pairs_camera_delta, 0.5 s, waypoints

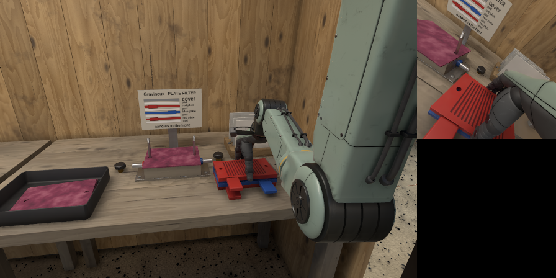R 126 96 808, -2 93 38, -13 -38 92, 115, tips 19 -12 148, 28 123 150, 5 122 150, -16 122 145. Base. Camera 1261, 0 -93 -37

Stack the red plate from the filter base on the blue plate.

position x=+0 y=+5 z=+1 thumb thumb_x=+0 thumb_y=-1 thumb_z=+0 index index_x=+0 index_y=+1 index_z=+0 middle middle_x=+0 middle_y=+2 middle_z=+0 ring ring_x=+0 ring_y=+1 ring_z=+0 | base forward=+0 left=+0 turn_left=+0.0
